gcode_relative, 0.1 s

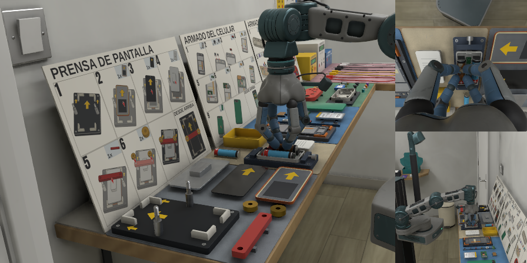R 416 111 47, 0 0 -100, 37 93 0, 17, tips 0 -18 156, 18 0 156, 0 18 157, -17 0 157. Camera -220 836 379, 76 -58 -30, -62 -78 -8

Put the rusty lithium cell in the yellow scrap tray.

G91 G1 X2.6 Y-0.5 Z7.5 A0.0 B0.0 C0.0 S2.0
M100 (thumb) 0.0 1.0 0.1
M100 (index) -1.0 0.0 0.0
M100 (middle) 0.0 -2.0 -0.1
M100 (ring) 1.0 0.0 0.0
